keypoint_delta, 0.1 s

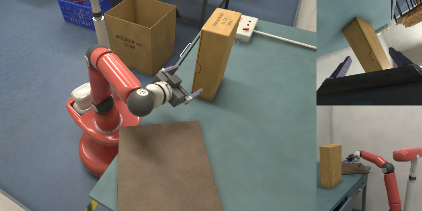R 95 516 547, 66 27 70, -65 -26 72, 110. Camera 1499, -1 77 64, 100 1 0

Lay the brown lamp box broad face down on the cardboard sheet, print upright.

R521504487500470528475486507
